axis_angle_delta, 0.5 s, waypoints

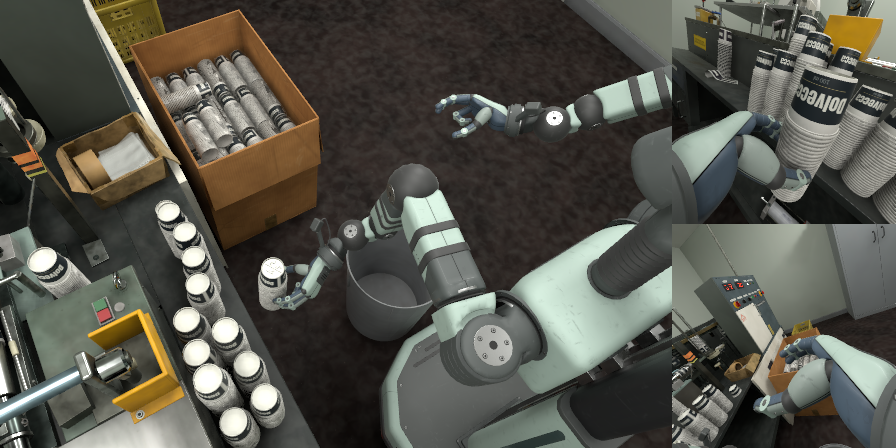R 480 -45 944, 17 95 -24, 98 -18 -2, 63, tips 13 1 105, 20 77 105, 5 77 105, -9 34 56. L 428 389 682, 44 79 -42, 87 -49 0, 53, tips 12 -6 104, 20 -73 106, 5 -71 105, -9 -36 47. Camera 28 545 1726, 40 -29 -87, -51 -86 5

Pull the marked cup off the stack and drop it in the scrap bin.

right position: 2.5 7.4 -3.8; rotation: -0.85 -0.09 0.52 16.2; thumb: 0.0 0.0 0.0; index: 0.0 0.0 0.0; middle: 0.0 0.0 0.0; ring: 0.0 0.1 -0.1
left position: 3.0 -7.3 0.1; rotation: 0.01 -0.01 -1.00 31.7; gripper: 3.8; thumb: 0.2 -1.6 -0.1; index: 0.0 0.8 0.0; middle: 0.0 0.7 -0.1; ring: 0.0 0.0 0.0
